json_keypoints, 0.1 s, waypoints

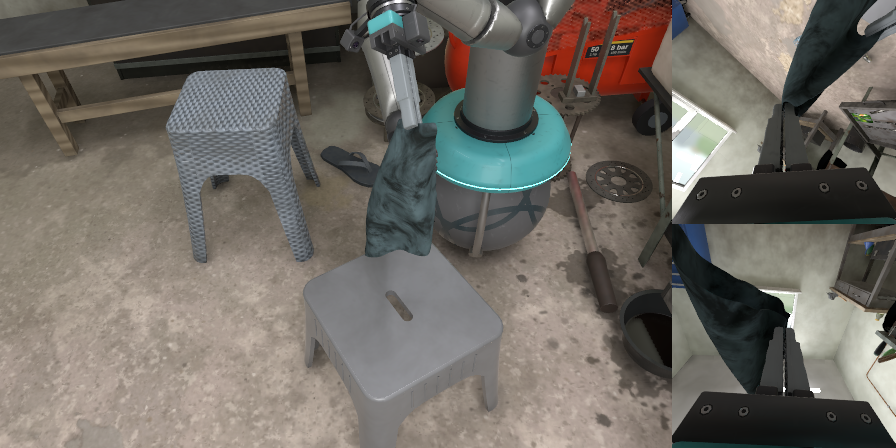R 455 129 555, 67 74 10, -74 67 0, 2. L 499 128 738, 51 64 -58, -79 8 -61, 2. Camera 962 473 1158, -45 -51 -73, -69 72 -8
{"right": {"points": [374.7, 40.9, 542.5, 462.8, 122.1, 554.8, 446.6, 136.8, 554.9]}, "left": {"points": [437.9, 51.9, 806.7, 490.6, 129.2, 730.8, 508.0, 127.5, 744.4]}}

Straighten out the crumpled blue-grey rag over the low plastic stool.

{"right": {"points": [374.7, 39.6, 541.8, 462.4, 121.2, 553.9, 447.6, 134.7, 554.1]}, "left": {"points": [439.3, 52.3, 806.9, 491.8, 129.4, 730.6, 509.7, 127.6, 744.5]}}
